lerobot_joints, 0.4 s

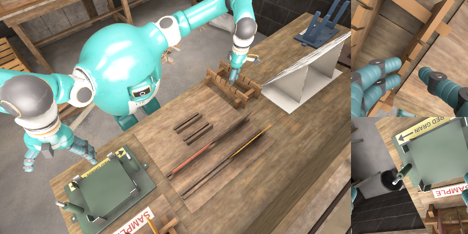R joints 34 138 12 103 -51 107 143, 349 -399 289, -11 -25 -96, 46 84 -28, 126, tips 0 -75 146, 12 74 147, -12 74 147. L joints 108 94 -65 120 -71 93 -15, 423 288 117, 0 -3 -100, 36 -93 3, 20, tips 0 20 146, 12 -18 147, -12 -18 147. Torso joints 391. Base. Camera 714 -305 742, -44 36 -82, 71 70 -7
{"right_j1.pos": 33.8, "right_j2.pos": 137.9, "right_j3.pos": 11.9, "right_j4.pos": 103.1, "right_j5.pos": -51.1, "right_j6.pos": 107.5, "right_j7.pos": 143.4, "right_grip.pos": 100, "right_thumb_x.pos": 0.0, "right_thumb_y.pos": -74.9, "right_thumb_z.pos": 145.6, "right_index_x.pos": 11.5, "right_index_y.pos": 73.6, "right_index_z.pos": 146.7, "right_middle_x.pos": -11.5, "right_middle_y.pos": 73.6, "right_middle_z.pos": 146.7, "left_j1.pos": 108.2, "left_j2.pos": 94.0, "left_j3.pos": -65.5, "left_j4.pos": 120.4, "left_j5.pos": -71.1, "left_j6.pos": 92.6, "left_j7.pos": -15.4, "left_grip.pos": 16, "left_thumb_x.pos": 0.0, "left_thumb_y.pos": 19.6, "left_thumb_z.pos": 145.7, "left_index_x.pos": 11.5, "left_index_y.pos": -17.9, "left_index_z.pos": 146.6, "left_middle_x.pos": -11.5, "left_middle_y.pos": -18.2, "left_middle_z.pos": 146.7, "t1.pos": 391.0, "forward.pos": 0.0, "left.pos": 0.0, "turn_left.pos": 0.0}

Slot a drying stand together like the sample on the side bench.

{"right_j1.pos": 33.8, "right_j2.pos": 137.9, "right_j3.pos": 11.9, "right_j4.pos": 103.1, "right_j5.pos": -51.1, "right_j6.pos": 107.4, "right_j7.pos": 143.4, "right_grip.pos": 100, "right_thumb_x.pos": 0.0, "right_thumb_y.pos": -74.9, "right_thumb_z.pos": 145.6, "right_index_x.pos": 11.5, "right_index_y.pos": 73.6, "right_index_z.pos": 146.7, "right_middle_x.pos": -11.5, "right_middle_y.pos": 73.6, "right_middle_z.pos": 146.8, "left_j1.pos": 109.3, "left_j2.pos": 90.8, "left_j3.pos": -65.7, "left_j4.pos": 116.5, "left_j5.pos": -72.4, "left_j6.pos": 94.4, "left_j7.pos": 1.0, "left_grip.pos": 17, "left_thumb_x.pos": 0.0, "left_thumb_y.pos": 19.8, "left_thumb_z.pos": 144.9, "left_index_x.pos": 11.5, "left_index_y.pos": -18.5, "left_index_z.pos": 147.0, "left_middle_x.pos": -11.5, "left_middle_y.pos": -18.1, "left_middle_z.pos": 146.8, "t1.pos": 391.0, "forward.pos": -0.1, "left.pos": 0.2, "turn_left.pos": 0.0}
